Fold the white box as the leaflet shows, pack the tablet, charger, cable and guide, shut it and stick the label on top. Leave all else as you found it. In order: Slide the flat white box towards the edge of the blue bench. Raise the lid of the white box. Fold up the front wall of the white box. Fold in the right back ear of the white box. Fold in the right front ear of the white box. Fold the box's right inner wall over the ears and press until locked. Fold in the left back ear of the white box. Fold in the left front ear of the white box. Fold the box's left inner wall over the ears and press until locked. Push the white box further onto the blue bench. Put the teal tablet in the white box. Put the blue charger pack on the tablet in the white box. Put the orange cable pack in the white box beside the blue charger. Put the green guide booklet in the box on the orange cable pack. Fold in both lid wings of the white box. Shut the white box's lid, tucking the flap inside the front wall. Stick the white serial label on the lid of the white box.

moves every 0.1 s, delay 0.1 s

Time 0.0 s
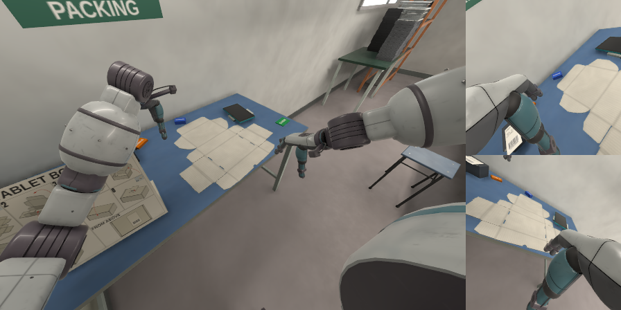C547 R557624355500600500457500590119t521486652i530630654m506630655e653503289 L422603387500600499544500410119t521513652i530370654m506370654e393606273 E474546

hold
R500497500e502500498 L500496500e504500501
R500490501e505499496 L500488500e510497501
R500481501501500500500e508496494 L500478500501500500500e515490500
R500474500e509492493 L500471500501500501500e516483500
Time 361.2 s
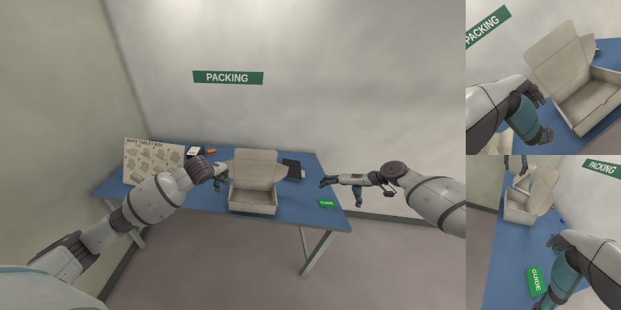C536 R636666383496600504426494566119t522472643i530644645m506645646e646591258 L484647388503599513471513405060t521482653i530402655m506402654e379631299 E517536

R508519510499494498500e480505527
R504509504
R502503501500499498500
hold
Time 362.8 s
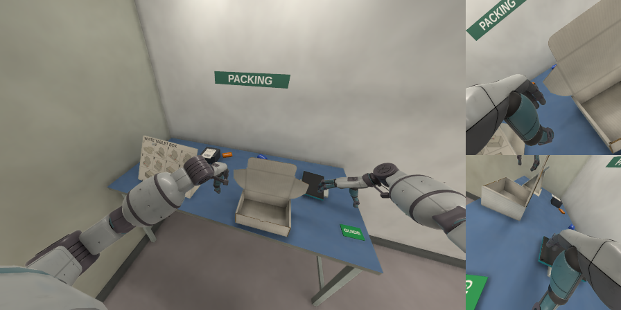C536 R640676387497600502419496558119t522472643i530644645m506645645e636594270 L484647387503599513471513405060t521482653i530402655m506402654e378631299 E517536

B537485540
B524490527
B511496512
hold
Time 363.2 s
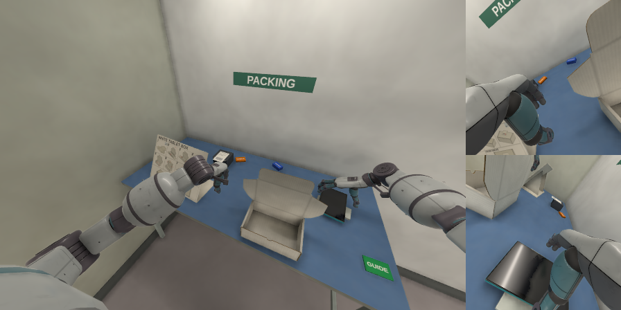C536 R640676387497600501418497558119t522472643i530644645m506645645e636594269 L484647387503599512471513405060t521482653i530402655m506402654e378630298 E517536

hold
hold
hold
hold
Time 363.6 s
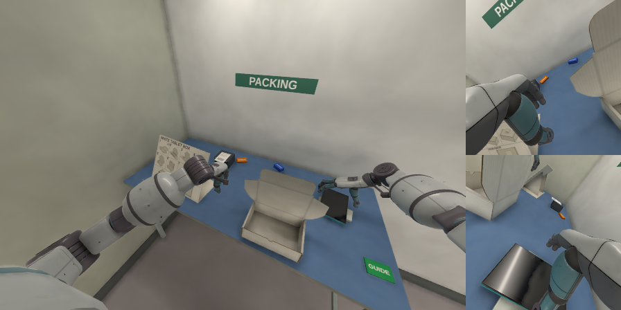C536 R640675388497600502418496558119t522472643i530644645m506645645e638594272 L484646388504599513471514405060t521482653i530402655m506402654e380631300 E517536

hold
hold
hold
hold
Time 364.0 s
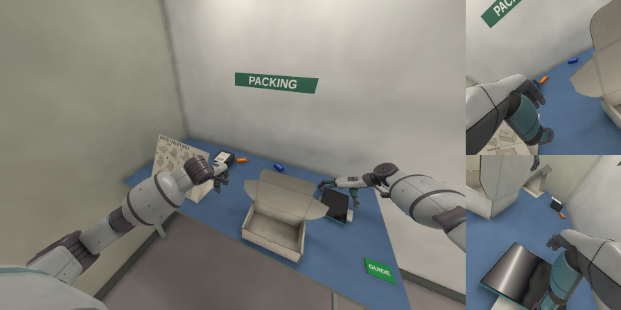C536 R640675387497600502419496558119t522472643i530644645m506645645e637594270 L484647387503599513471513405060t521482653i530402655m506402654e379631299 E517536

R500504500t500501501i500498501m500499501
R500508500t500505503i500495503m500495504
R499513499499500499500i500495503
R499516499m500496503
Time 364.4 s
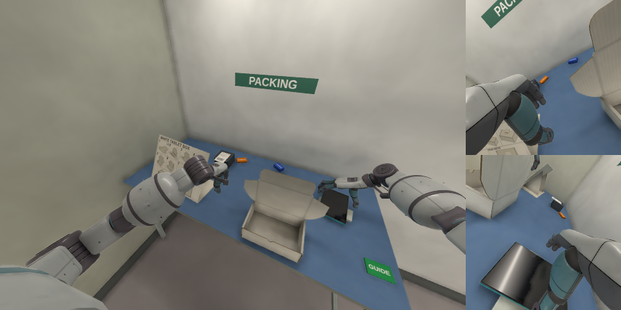C536 R640677387497600502419496558119t521473644i530642646m506644647e637595271 L484647387503599513471513405060t521482653i530402655m506402654e379631299 E517536

R499517499499500499500t500502501i500498501m500498501
R500515500t500503500i500497501m500497500
R500513500t500498499i500500501m500499500
R500512500t500499500i500502499
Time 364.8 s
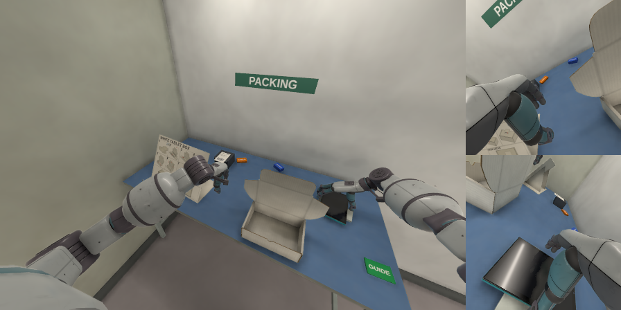C536 R640683387498600501418498558119t521478646i530638648m506639649e634598273 L484647387503599513471513405060t521482653i530402655m506402654e379631299 E517536

R499509500t500506502i500496501m500498501
R500505500t500500501i500499500m500501500
R500503500t500503501i500498501m500499500
Rt500498500i500502500m500501500
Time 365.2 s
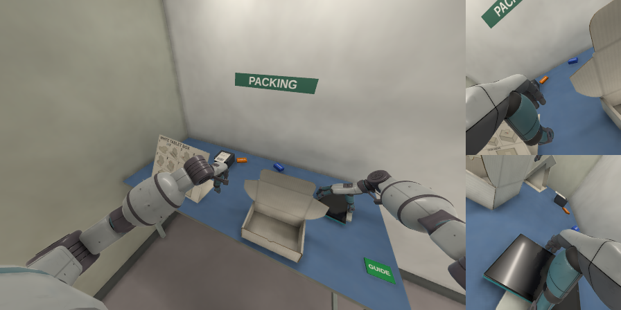C536 R640687387499600500419499558119t521479647i529636649m506638650e632599274 L484647388503599513471513405060t521482653i530402655m506402654e379631300 E517536

Rm500501500
hold
Rt500502501i500499501m500499501
R501502499t500504501i500498501m500499500
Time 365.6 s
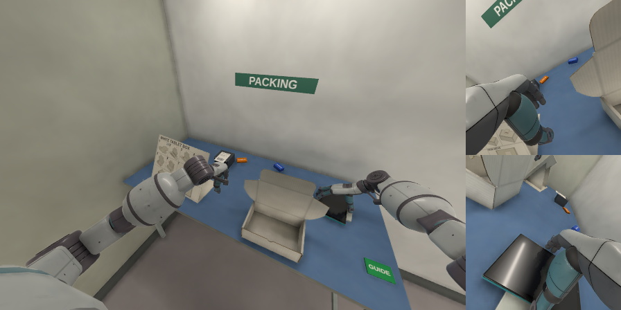C536 R640687387499600500418499558119t521477647i530638649m506639649e632599275 L484647387503599513471513405060t521482653i530402655m506402654e379631299 E517536

R501503500t500508503i500495502m500497501
R500504500t500502501i500499500m500499501
R500505500t500501500m500501500
R500506500t500504501i500498501m500499500
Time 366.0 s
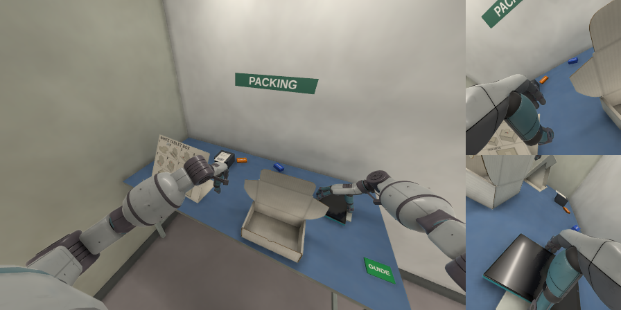C536 R640688387499600500419499558119t521479648i529636650m506637650e632599275 L484647388503599513471513405060t521482653i530402655m506402654e379631300 E517536

Rt500506502i500496502
hold
Rt500506502
Rt500507503m500498501
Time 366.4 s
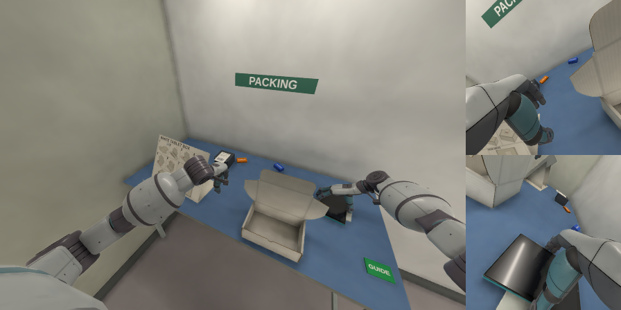C536 R640688387500600500419500558119t521479648i529635651m506637650e631600275 L484647388503599513471513405060t521482653i530402655m506402654e379631300 E517536

Rt500506502
Rt500508503i500495502m500498501
Rt501511503i500494502m500497501
Rt501512504i500493503
R500503499t501513504m500497501
R500503500500500500500t500514504i500492502m500496501
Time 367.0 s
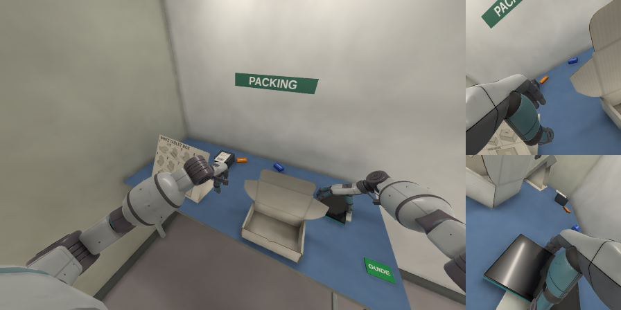C536 R640688387499600500419499558119t521480649i529633652m506635651e631600275 L484647388504599513471513405060t521482653i530402655m506402654e379631300 E517536

R500503500t501515504i500491502m500495501
Ri500490503
R500503499500500500500t500514503i500490503m500496501
Rt500515503i500489503m500495501
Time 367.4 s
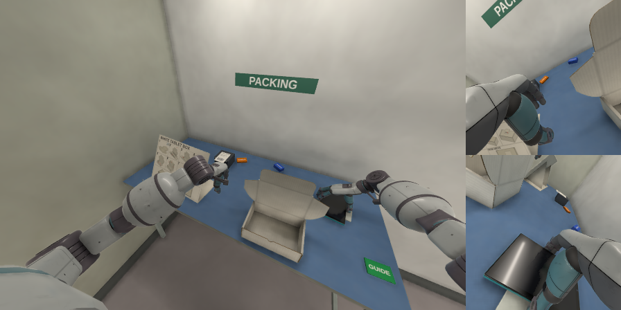C536 R640688387500600500419500558119t521484650i530632652m506633652e632599275 L484647387504599513471513405060t521482653i530402655m506402654e379631300 E517536

Rt500515503i500488503
Rt500515504i500486504m500494502
R500503500t501516503
R501501500t501518503i500485504m500493501
R501499499t501520504i500485504m500493501
